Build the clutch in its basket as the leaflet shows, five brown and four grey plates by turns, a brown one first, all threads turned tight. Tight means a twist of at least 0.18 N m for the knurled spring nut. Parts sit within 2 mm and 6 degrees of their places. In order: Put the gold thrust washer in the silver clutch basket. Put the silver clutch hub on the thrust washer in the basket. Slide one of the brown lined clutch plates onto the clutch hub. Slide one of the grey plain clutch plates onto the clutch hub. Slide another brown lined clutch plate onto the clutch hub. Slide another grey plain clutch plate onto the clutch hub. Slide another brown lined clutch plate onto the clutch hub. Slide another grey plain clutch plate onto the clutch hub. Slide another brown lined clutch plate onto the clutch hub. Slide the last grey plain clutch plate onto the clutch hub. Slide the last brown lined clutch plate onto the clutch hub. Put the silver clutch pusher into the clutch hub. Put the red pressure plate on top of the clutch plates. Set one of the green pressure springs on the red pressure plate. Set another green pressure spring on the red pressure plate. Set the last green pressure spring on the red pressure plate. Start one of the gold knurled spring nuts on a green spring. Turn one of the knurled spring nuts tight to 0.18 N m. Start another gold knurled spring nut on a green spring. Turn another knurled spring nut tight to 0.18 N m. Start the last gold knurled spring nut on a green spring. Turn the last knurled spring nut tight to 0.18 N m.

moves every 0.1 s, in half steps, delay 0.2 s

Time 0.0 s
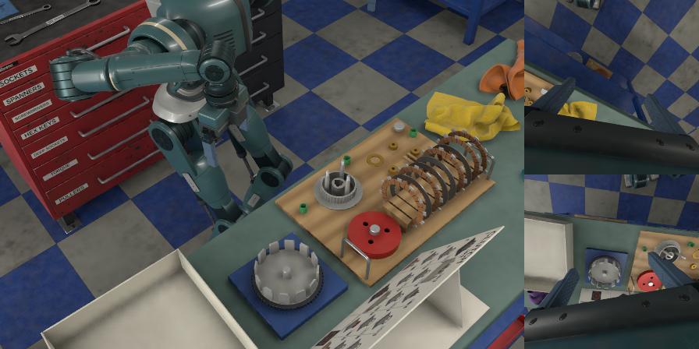C547 R470710465501600499552500586110e396671477 L573729625500600500552500586110e537688690

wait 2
L498500494498500501500
L499500488496500501500
L496498478492498502500
L496498470490498503500
L494496462486498502500
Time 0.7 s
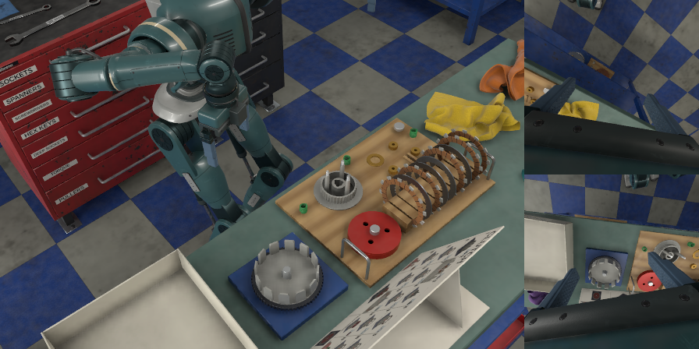C547 R470710465501600499552500586110e396671477 L572729623499600497551503586110e538687689

L491496453484498502500
L487494444481496505500
L485492436477496508500
L482488428474494509500e508486483
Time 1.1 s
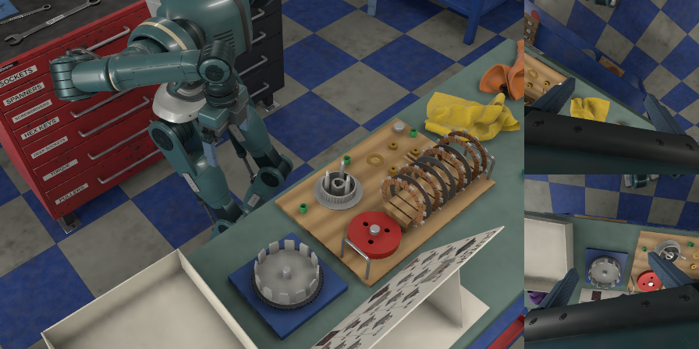C547 R470710465501600499552500586110e396671477 L570728613497599486549514586110e539686687

L480484420472492512500e509482481
L476478413471492514500e511486480
L471476408469490517500e514490475
L469470403466488520500e514490475
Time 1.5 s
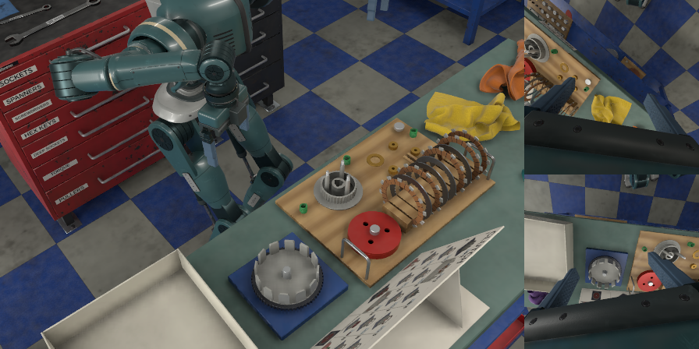C547 R470710465501600499552500586110e396671477 L566725596490593466543535583110e542683682

L466464397465486524500e514490475
L465456394462482527500e515490471
L464450392461480533500e516492469
L464444392462480537500e517492464
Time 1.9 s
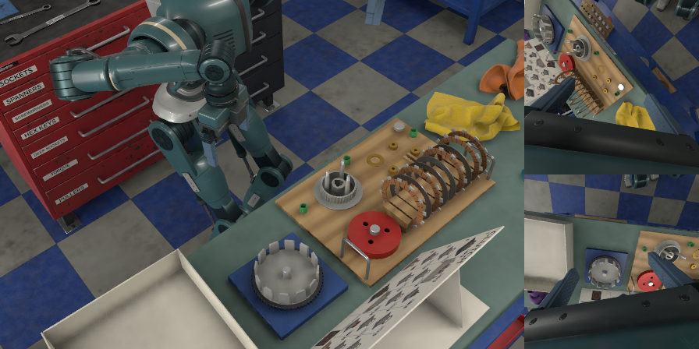C547 R470710465501600499552500586110e396671477 L559717574480579442526561575110e545680676

L466438391464476541500e518494460
L469434392463474547500e518496460
L473430395464472551500e519498457
L481430400467470555500e520500453
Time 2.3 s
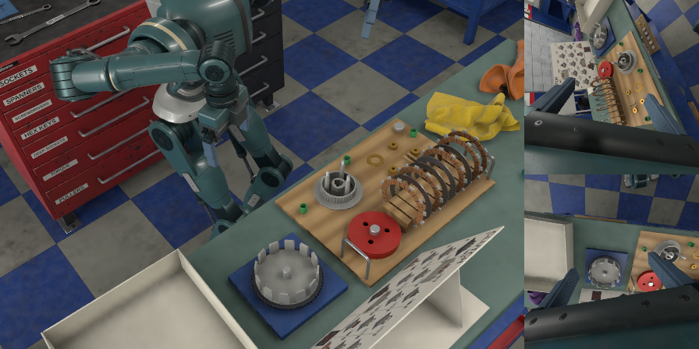C547 R470710465501600499552500586110e397671477 L552705551472553420492582557110e549679667

L491434405469468560500e520504451
L502438408470464566500e518506452
L512446416476462571500
L522456421479462574500
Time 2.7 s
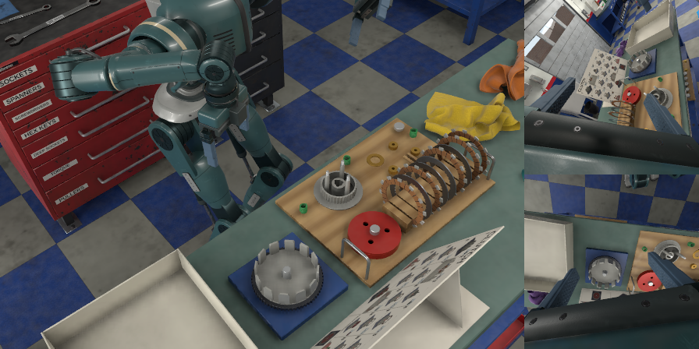C547 R470710465501600499552500586110e396671477 L550689528479518404440575527110e553679657

L534466428481458574500
L548474439484456571500e514518446
L556480456487458559500e513522455
L561488473494462545500e509520466
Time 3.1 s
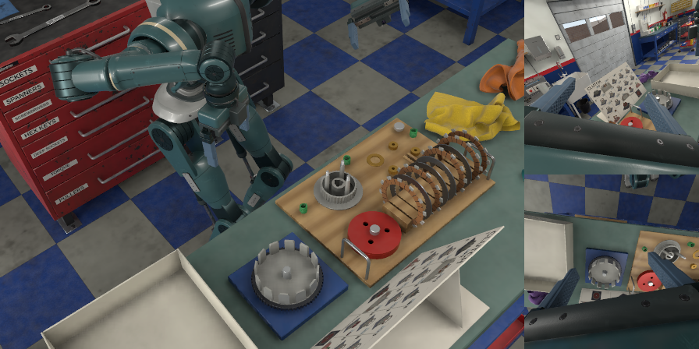C547 R470710465501600499552500586110e396671477 L557682515501501400408540499110e556681645

L561486487501468533500e506514476
L555490497507474525500e503510482
L546500502510480522500e505512486
L537508500515484523500e504514484
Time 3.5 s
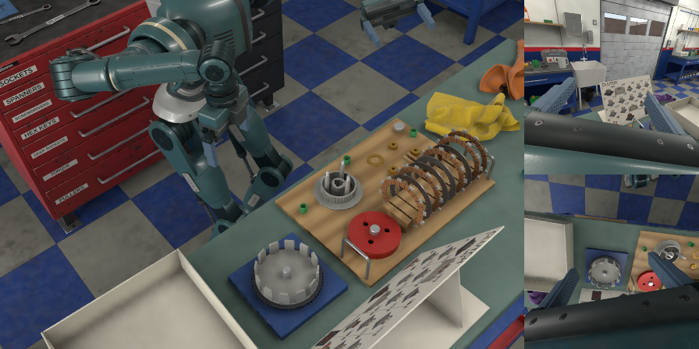C547 R470710465501600499552500586110e396671477 L571680511527506404404512474110e557684639

L527520499521488525500e504514478
L514540496532488533500e502512470
L500560492540486541500e499508452
L487574491544482548500e496506439
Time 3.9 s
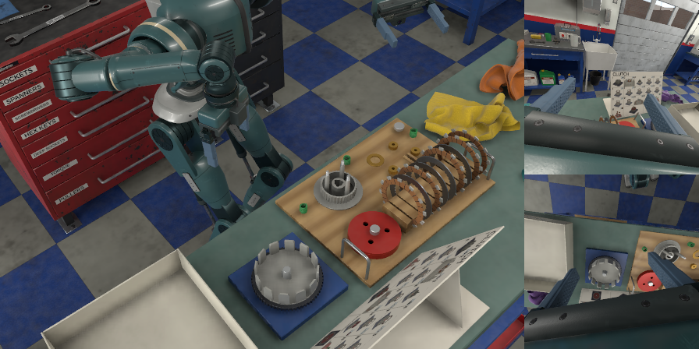C547 R470710465501600499552500586110e396671477 L576685511532525409406499467110e558687634

L480582495541470557500e493506436
L484580502533454568500e490508434
L493568506521444571500
L500552506510438566500
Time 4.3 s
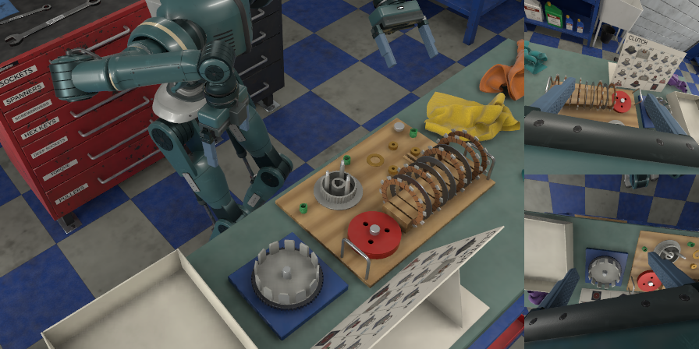C547 R470710465501600499552500586110e396671477 L573701510531562428421474444110e557689621

L502542506505436557500
L499538504504436553500
L499538504503438549500
L498536507502438545500
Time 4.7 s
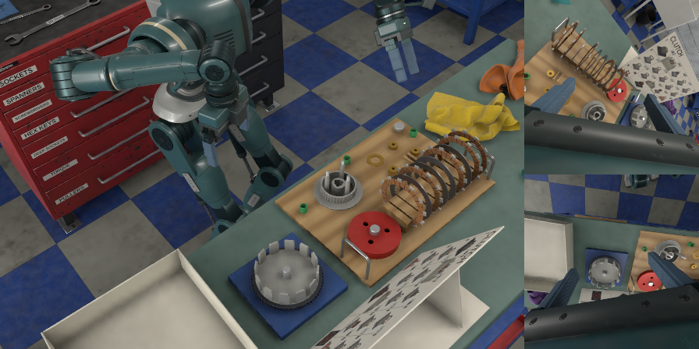C547 R470710465501600499552500586110e396671477 L572711511528579445472452417110e555690612

L494534508503438543500
L492530508505438540500
L490530509506440536500
L491528511507440533500
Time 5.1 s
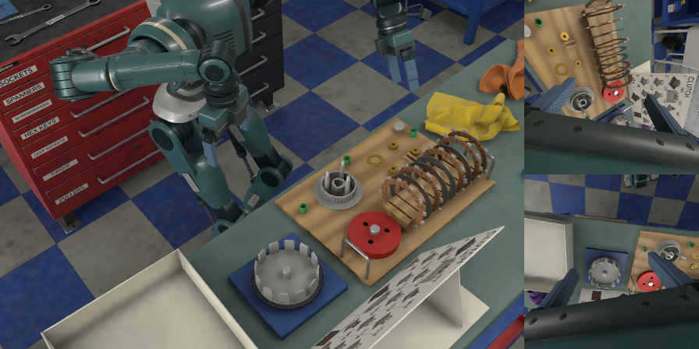C547 R470710465501600499552500586110e396671477 L571719513522589461534455417110e553691607

L489526511508442531500
L486524510509446526500e489514474
L486522510508448523500
L486520510510448520500
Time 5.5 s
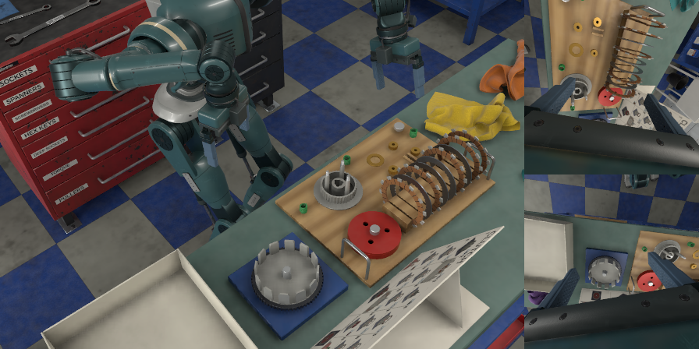C547 R470710465501600499552500586110e396671477 L569724515516595473569469435110e550693601

L486518510510452520500
L486518510509456518500
L488516509508458514500
L488514509509460512500
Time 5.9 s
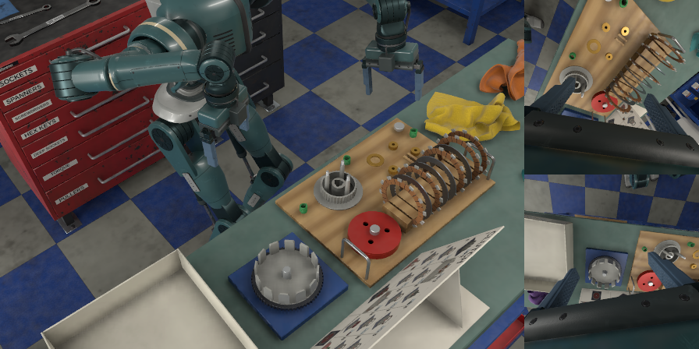C547 R470710465501600499552500586110e396671477 L566728517510598484591485462110e548695597

L488512508509464512500
L488510508509468510500
L489508507508472508500
L489508507508474506500
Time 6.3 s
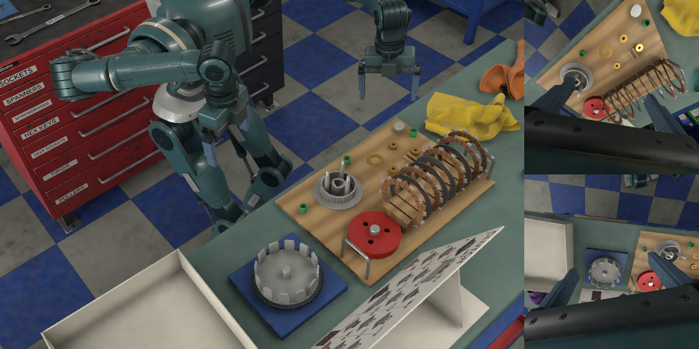C547 R470710465501600499552500586110e396671477 L563731519505600493599495488110e547696594

L491506505507478504500
L493506504505482505500
L495504504503486503500
L495504504503488503500
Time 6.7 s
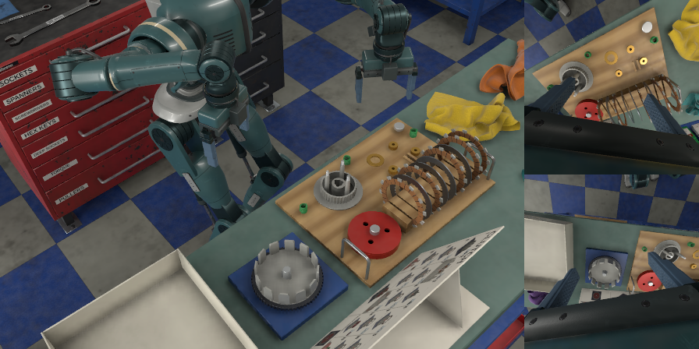C547 R470710465501600499552500586110e396671477 L561732520501600498600499505110e545696592

L497502503502492501500
hold
hold
L500504500500500500460
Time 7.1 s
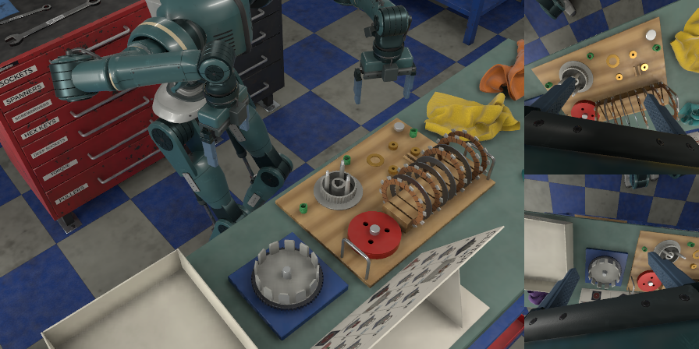C547 R470710465501600499552500586110e396671477 L560733521500600500599500511110e545696592

L500528500500500500460
L502556501502500499460
L504578501502498501465
L504588501
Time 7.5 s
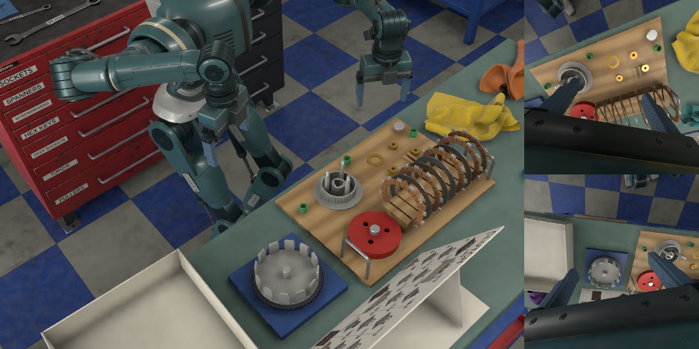C547 R470710465501600499552500586110e396671477 L560739521500600500599500511089e546700592

L502592501
L502592501
L502592501
L502590501
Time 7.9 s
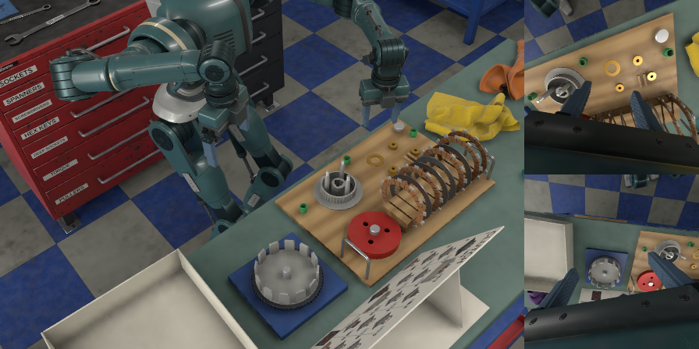C547 R470710465501600499552500586110e396671477 L561758521500600501599500512063e548711594

L502578501
L502562501e498522501
L500534500e499510502
L500510500
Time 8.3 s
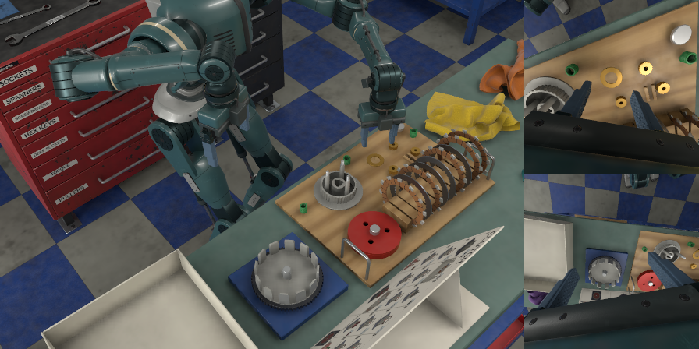C547 R470710465501600499552500586110e396671477 L561775522500600501599500512063e547719594

hold
hold
L499524498
L499548496
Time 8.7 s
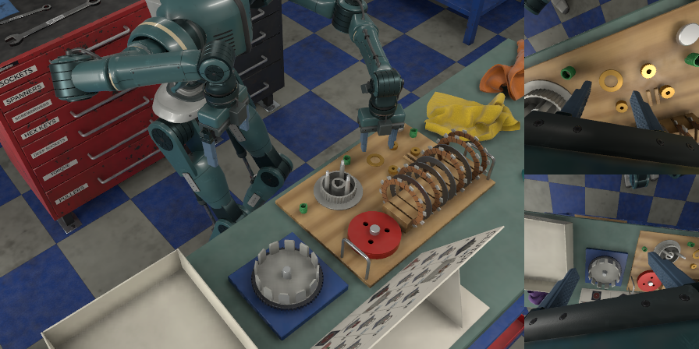C547 R470710465501600499552500586110e396671477 L561777522500600501599500512063e547719594

L499558496
L499550498
L500530500
hold
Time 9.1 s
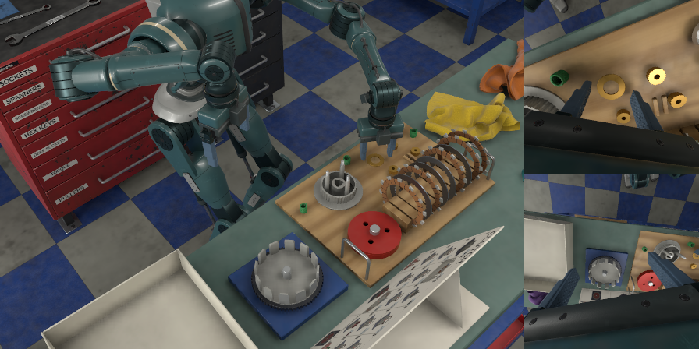C547 R470710465501600499552500586110e396671477 L561787521500600501599500512063e545725593

L500502500
L500502500500498500479
hold
L500502500500500500500
hold
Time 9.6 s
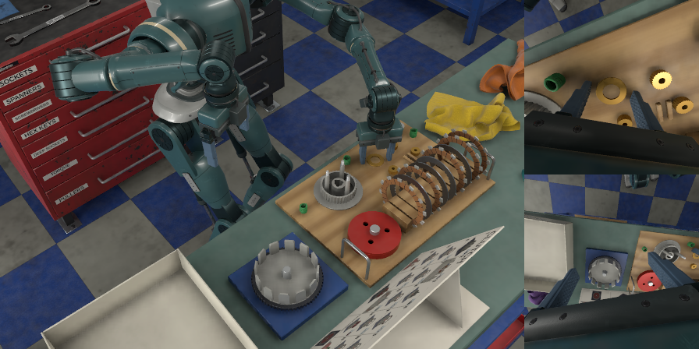C547 R470710465501600499552500586110e396671477 L561788521500600501599500513057e545725593

hold
hold
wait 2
L499466496
L498428492
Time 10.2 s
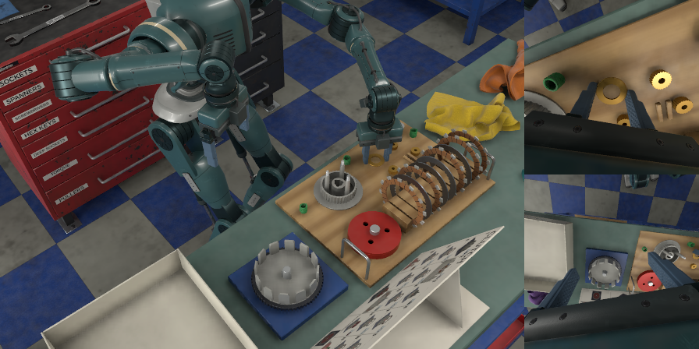C547 R470710465501600499552500586110e396671477 L561788521500600501599500512047e545725593

L499400488
L498396484e498440484
L498402484
L499420488
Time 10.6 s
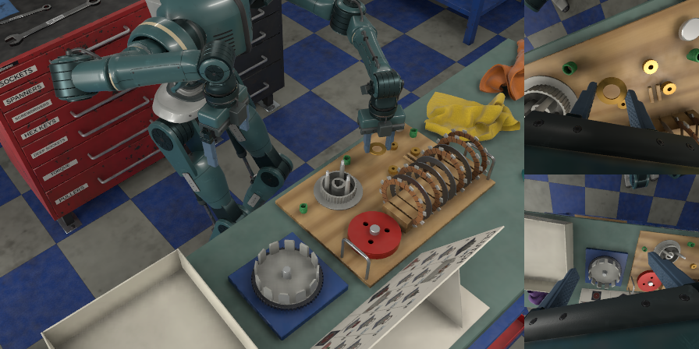C547 R470710465501600499552500586110e396671477 L561770519500600501599500512047e545716591

L498454492
hold
hold
hold
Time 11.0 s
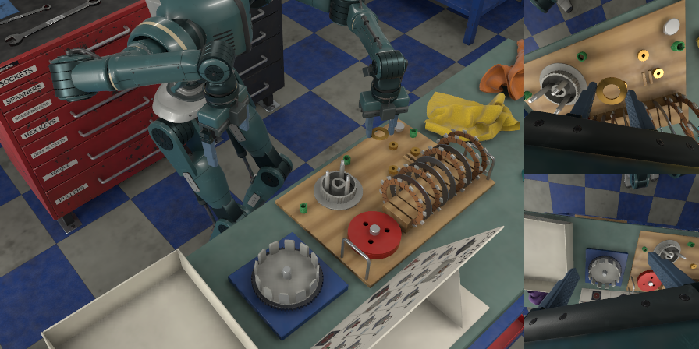C547 R470710465501600499552500586110e396671477 L561759517500600501599500512047e544710589

B501499497
B504497488
B509493474
L499500498 B513489460
B517486449
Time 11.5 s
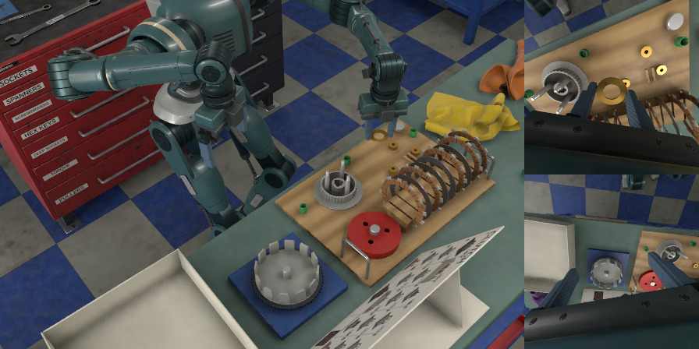C547 R466710463501600499555500584110e393671477 L559759511500600500600500509047e545710583

B520483439
B522481432
B523480427
B524479425
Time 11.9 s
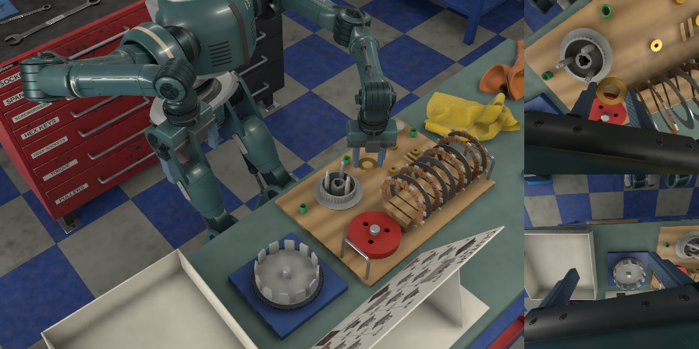C547 R445710450501600499568500573110e376671477 L545759482500600501600500491047e544710555

B524479424
B523479427
B522481432
B519483440
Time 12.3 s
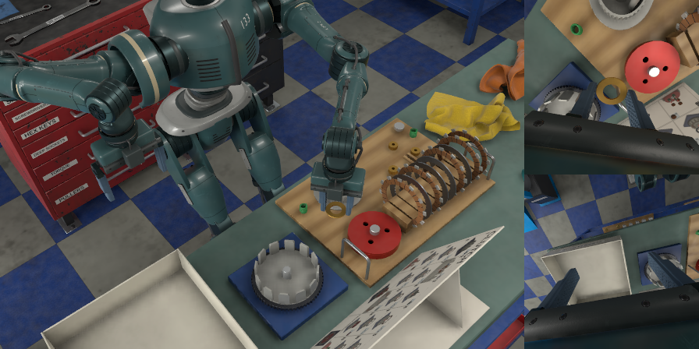C547 R417710440501600499583500556110e355671482 L521759448500600501595500469047e536710521

B516487450
B513490462
B509493475
B504497488
